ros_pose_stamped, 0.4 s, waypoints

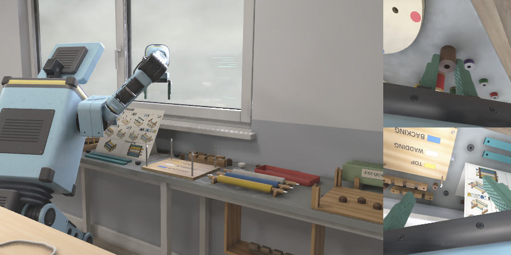R 369 -436 1118, 0 0 -100, 0 100 0, 110. L 714 419 794, 25 7 -96, -25 97 0, 25. Base. Camera -1505 -943 1274, 97 17 -16, 18 -98 1
right_pose: {position: {x: 0.3693, y: -0.4357, z: 1.1177}, orientation: {x: 0.000, y: 1.000, z: 0.000, w: 0.000}}
right_gripper: {position: 0.1100}
left_pose: {position: {x: 0.7136, y: 0.4193, z: 0.7937}, orientation: {x: -0.125, y: 0.983, z: 0.017, w: 0.131}}
left_gripper: {position: 0.0249}
base: {forward: 0.0000, left: 0.0000, turn_left: 0.000}

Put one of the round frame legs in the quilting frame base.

left_pose: {position: {x: 0.7138, y: 0.4194, z: 0.8315}, orientation: {x: -0.125, y: 0.983, z: 0.019, w: 0.130}}
left_gripper: {position: 0.0000}
